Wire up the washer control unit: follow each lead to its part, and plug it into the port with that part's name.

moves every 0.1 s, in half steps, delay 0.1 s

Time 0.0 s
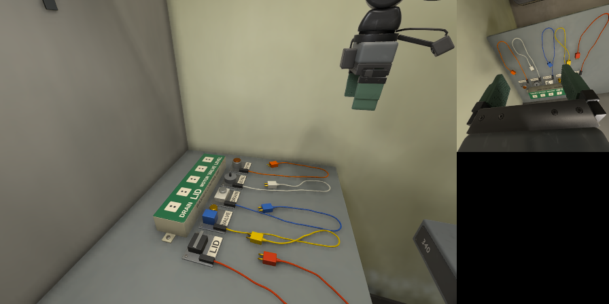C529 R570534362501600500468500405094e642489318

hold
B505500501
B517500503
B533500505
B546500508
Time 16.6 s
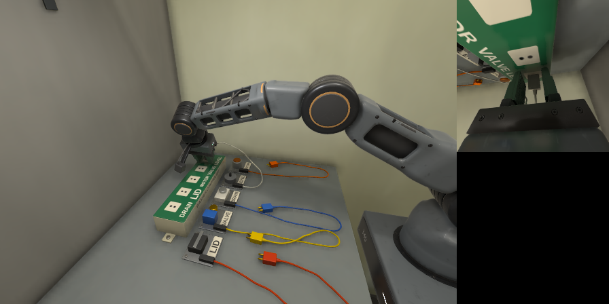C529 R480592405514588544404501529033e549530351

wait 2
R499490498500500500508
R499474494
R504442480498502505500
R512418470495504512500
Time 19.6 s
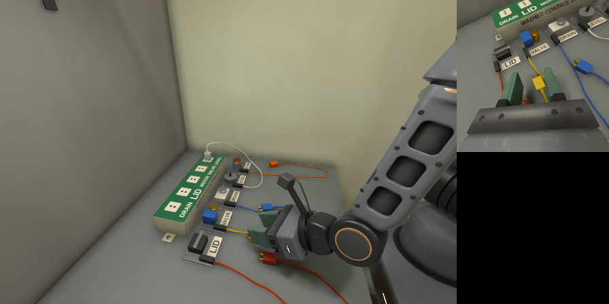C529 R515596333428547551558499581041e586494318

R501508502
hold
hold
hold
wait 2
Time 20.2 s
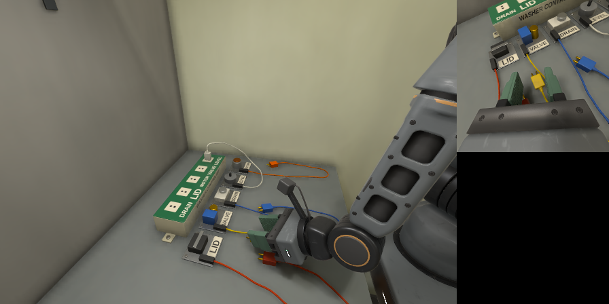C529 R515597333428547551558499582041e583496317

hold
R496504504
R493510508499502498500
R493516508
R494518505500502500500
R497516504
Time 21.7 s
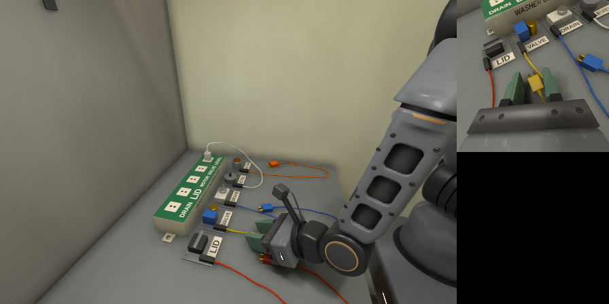C529 R513602335429548552559499581026e578499316

hold
hold
hold
hold
R500488500
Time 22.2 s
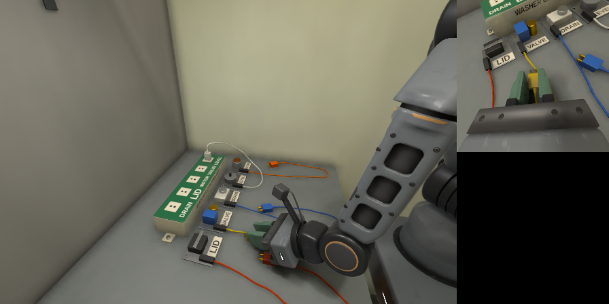C529 R513602335429548552559499581020e578499316

R499474503
R497448513498492496500
R492430529497484490500
R489430555497474481500
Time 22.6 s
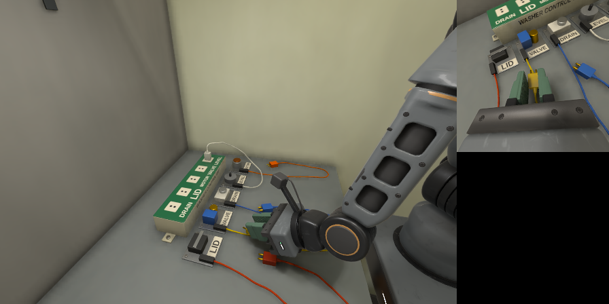C529 R513594336428550549556499583020e584495319

R484444575501464475500
R482456585509456469500
R484464584515450463500
R485470577519450461500
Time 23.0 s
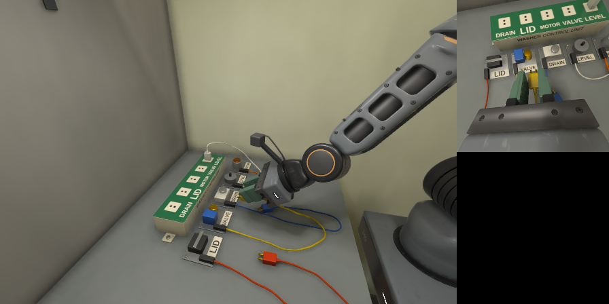C529 R509582354429565528524485596020e603490328

R483474573520452461500
R482480567522452460500
R483482564524454459500
R482484558524454459500
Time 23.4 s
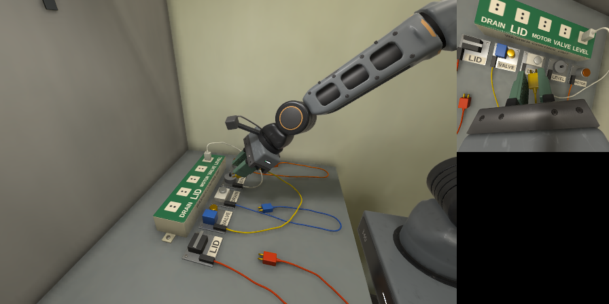C529 R505577369443581516482468593020e599491332

R480484555523454457500
R478486549525456456500
R475486548525458456500
R471488544525460456500
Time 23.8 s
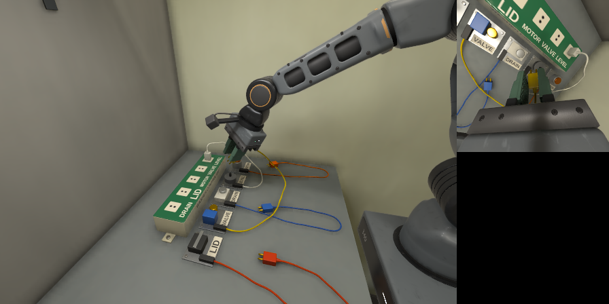C529 R500574380466593517442465574020e588495338

R467490541526460453500
R460492536527462451500
R453496531527464451500
R443502520528466453500
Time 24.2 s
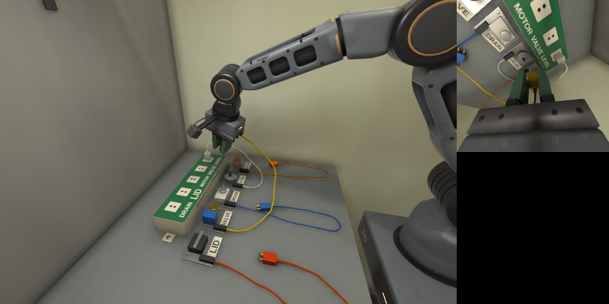C529 R493572387490596527417477551020e576501342

R437508512527470455500
R436518506522478464500
R440530506514486475500
R459546503507494487500
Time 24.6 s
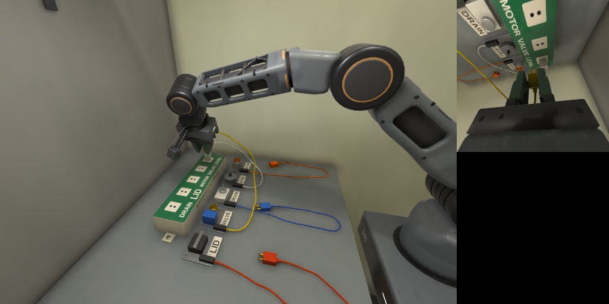C529 R480575390512589543405498531020e557517344

R478556500503498496500
R490544498
R496524500500500500500
hold
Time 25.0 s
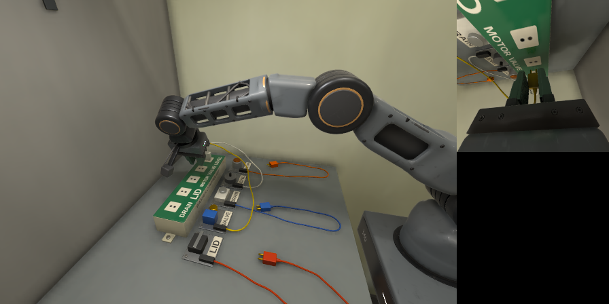C529 R476585390515588545404501529020e549528344

R500502500
hold
hold
hold
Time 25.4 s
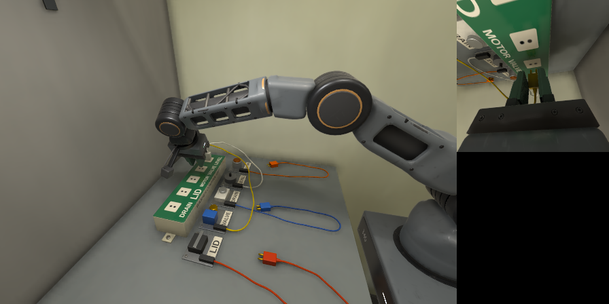C529 R476585390515588545404501529020e549528344

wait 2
R500502500501498497500
R498506501502498495500
R498510501502498495500
R501512502500500496500
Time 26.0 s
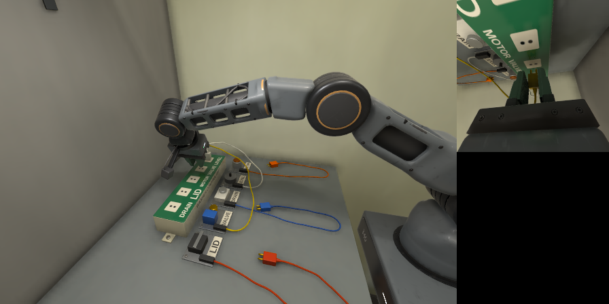C529 R475586390516587546404503528020e548529344

R501510502
R500510500
R500508500
R500508500
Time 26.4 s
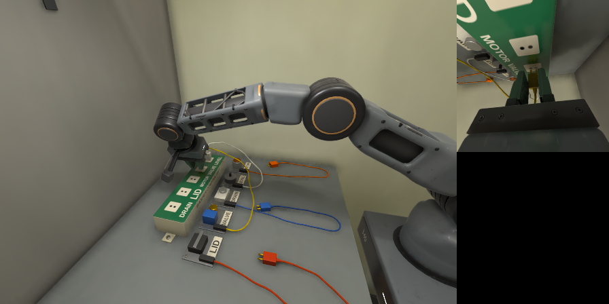C529 R475588390518587546404504529020e547530345

R500510500
R501514502497500499500
R503516501
R503518501
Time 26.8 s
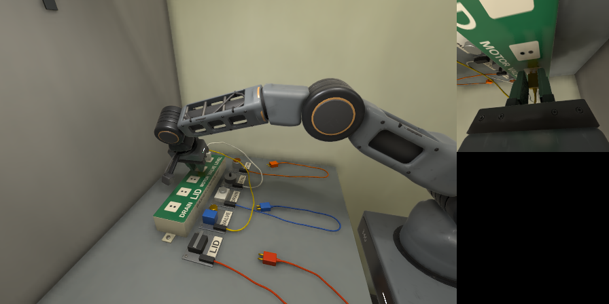C529 R475590390518588545404505528020e547531345

R503520501497500499500
R505522502
R505528502496500497500
R505532502
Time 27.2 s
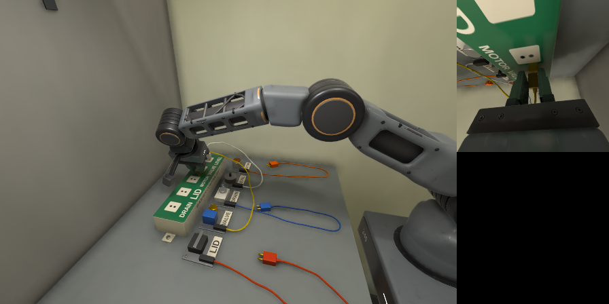C529 R475591390517588545404504528020e547531345

R505534502
hold
R505536502
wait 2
R504524503
R503514501496502497500
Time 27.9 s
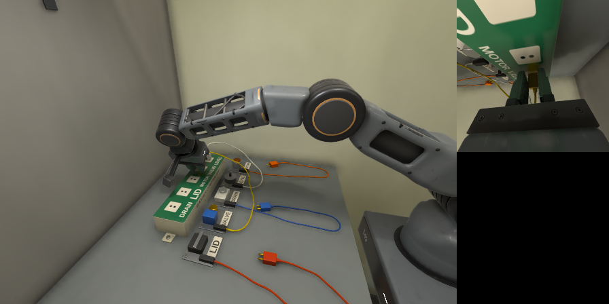C529 R475591390517587546404504528020e547531345

R501506502499500498500
R501500502
R501498502
hold
